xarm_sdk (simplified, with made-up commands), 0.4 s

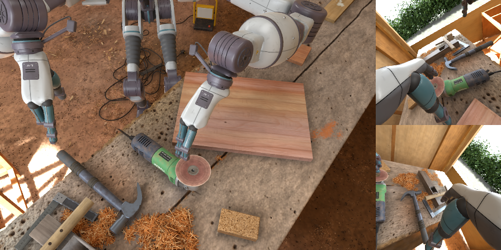R 785 -215 248, 0 0 -100, 100 0 0, 85, tips 21 -14 152, 22 129 153, 8 54 93. L 817 139 167, -2 -2 -100, -82 57 0, 119, tips 22 14 152, 30 -130 154, 6 -130 154. Camera 1290 72 865, -58 6 -81, 9 100 1
right.set_servo_cartesian([785.3, -215.3, 248.0, 180.0, 0.1, 90.0])
right.set_gripper_position(609)
right.move_thumb(21.4, -13.9, 151.8)
right.move_index(21.8, 129.3, 152.6)
right.move_middle(8.4, 54.4, 93.4)
left.set_servo_cartesian([816.9, 139.5, 167.2, 179.9, -1.8, -124.6])
left.set_gripper_position(850)
left.move_thumb(21.5, 13.7, 151.9)
left.move_index(29.9, -129.7, 153.6)
left.move_middle(5.8, -130.2, 154.5)

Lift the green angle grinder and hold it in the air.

right.set_servo_cartesian([785.2, -215.3, 247.9, 180.0, 0.0, 90.1])
right.move_thumb(21.3, -13.5, 151.9)
right.move_index(22.1, 129.4, 152.5)
right.move_middle(8.8, 54.9, 93.5)
left.set_servo_cartesian([823.9, 67.0, 131.6, 180.6, -0.5, -132.0])
